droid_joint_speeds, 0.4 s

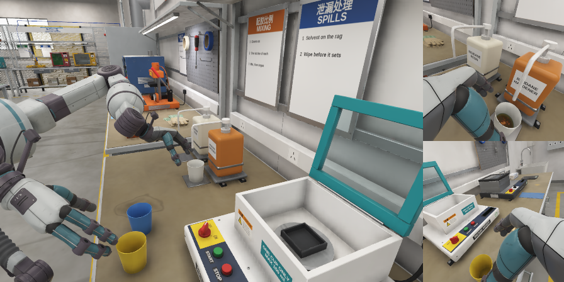R joints 135 38 -87 130 -134 82 -42, 699 57 166, 31 59 -74, 89 -46 0, 119, tips 22 -14 152, 30 128 154, 6 130 155. L joints 28 107 5 133 50 -90 164, 637 534 113, 62 8 -78, 17 -99 3, 112, tips 21 8 153, 30 -124 155, 6 -124 155. Torso joints 244. Camera 1091 -210 521, -37 85 -37, 92 40 0

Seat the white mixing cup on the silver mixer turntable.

[0.00, 0.00, 0.00, 0.00, 0.00, 0.00, 0.00, 0.00, 0.000, 0.000, 0.000, 0.000, 0.000, 0.000, 0.000, 0.000, 0.000, -0.58, 0.05, 0.32, -0.19, -0.16, 0.14, 0.12, 0.20, 0.000, -0.025, 0.000, 0.000, 0.022, 0.000, 0.000, 0.026, 0.000, 0.002]
